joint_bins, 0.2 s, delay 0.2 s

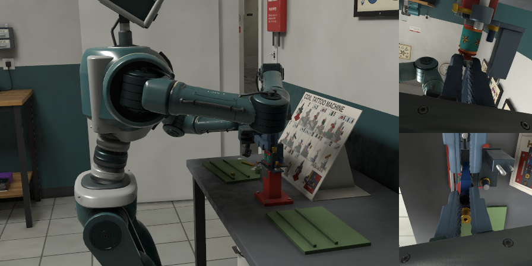R joints 79 25 -75 102 -98 102 150, 434 -67 1019, 0 0 -100, 97 24 0, 12. L joints 35 34 -49 100 -65 47 -68, 433 -23 1006, 1 -99 -17, 100 1 0, 9. Torso joints 443. Base. Camera -25 -1442 1379, 17 96 -22, 98 -18 -3

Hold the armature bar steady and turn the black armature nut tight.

133 129 125 128 133 126 129 63 128 128 128 128 128 128 128 14 128 128 128 128
